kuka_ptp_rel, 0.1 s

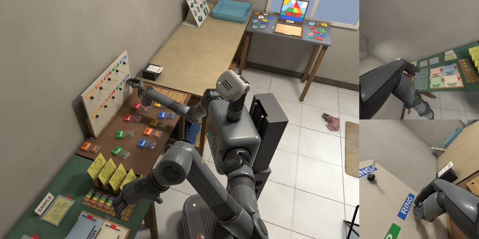R joints 8 26 38 77 120 32 -17, 526 -765 933, 85 -53 0, -53 -85 -1, 7, tips 16 34 124, 24 58 125, 6 58 124, -13 53 121. L joints 57 97 -3 105 98 -103 31, 467 387 1355, 0 0 -100, -100 0 0, 96, tips 17 13 122, 29 -106 123, 6 -107 125, -18 -107 121. Torso joints 652. Base. Camera 414 778 2098, -11 -69 -71, -99 15 1

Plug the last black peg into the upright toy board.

R: PTP_REL {A1 0.15, A2 -0.05, A3 -0.05, A4 -0.18, A5 -0.30, A6 0.01, A7 0.21}
R: GRIP(0.0)
